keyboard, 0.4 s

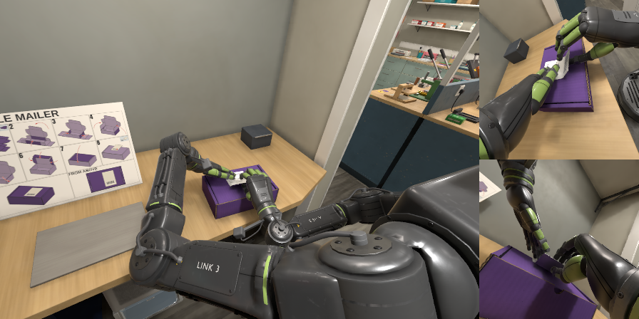R 62 491 569, -30 46 83, -16 -89 44, 14, tips 15 32 125, 21 61 125, 4 61 126, -13 62 122, -27 64 109. L -43 526 549, 8 99 -13, -66 -4 -75, 28, tips 55 -104 74, 27 -143 97, 4 -151 105, -18 -145 98, -39 -123 85. Base. Camera 1454, 6 58 82, 100 -10 0

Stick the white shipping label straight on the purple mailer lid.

R> d1 r1 s4 x1 L> f18 s1 middle 0 -3 -5 ring 0 0 -1
